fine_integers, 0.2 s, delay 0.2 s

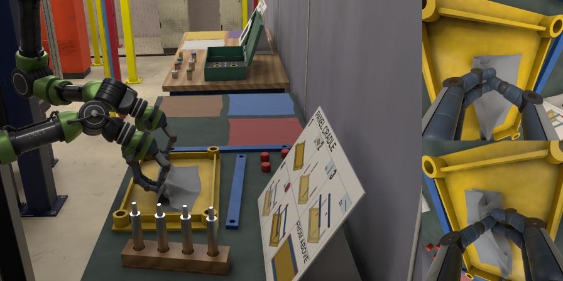R 442 -90 72, 34 1 -94, -94 -3 -34, 0, tips 0 -4 141, 12 7 144, -12 6 144. L 436 99 71, 34 2 -94, 94 3 34, 0, tips 0 0 140, 12 -3 143, -12 -3 143. Base. Camera 667 -1168 668, -7 91 -40, 100 6 -4
44175,-9043,7197,-20595,20053,-3517,0,0,-425,14126,1151,656,14379,-1151,560,14365,43648,9872,7073,20052,20713,3649,0,0,1,13956,1152,-348,14340,-1151,-292,14332,0,0,0

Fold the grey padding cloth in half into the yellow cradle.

43025,-9077,5722,-20407,19898,-3685,0,0,1051,13274,1151,-595,13780,-1152,-633,13792,42484,9825,5671,19904,20563,3883,0,0,403,14399,1151,-302,14567,-1151,-311,14576,-3,4,0
